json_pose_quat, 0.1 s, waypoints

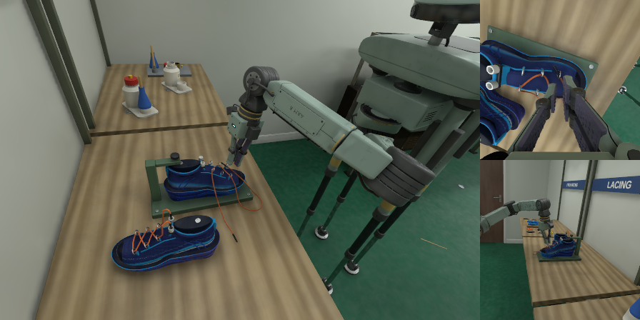R 676 -125 129, 21 -3 -98, -97 -13 -21, 10. Base. Camera 960 341 577, -43 -64 -64, -87 48 10
{"arm": {"position": [0.676, -0.125, 0.129], "rotation": [0.058, -0.745, 0.659, -0.091], "gripper": 0.010}, "base": [0.000, 0.000, 0.000]}

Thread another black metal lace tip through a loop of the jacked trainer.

{"arm": {"position": [0.674, -0.130, 0.142], "rotation": [0.051, -0.646, 0.759, -0.063], "gripper": 0.009}}
